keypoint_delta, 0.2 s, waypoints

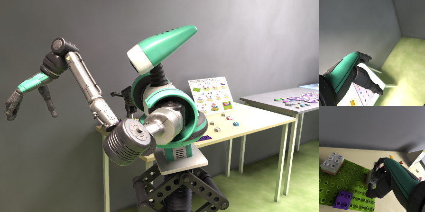R -192 593 2016, -1 100 0, 14 0 99, 26, tips 14 19 107, 18 76 108, 6 45 63, -10 43 56, -22 41 51. L -372 264 905, 0 100 0, 99 0 17, 96, tips 15 12 123, 21 -106 124, 4 -106 125, -13 -107 122, -28 -104 102. Base. Camera 1428, 0 25 97, 100 -2 0

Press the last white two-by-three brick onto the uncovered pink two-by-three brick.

R541490511505500515491500487t500517494i502481492m500500500r500499500l500500500 L500500500 B500500500
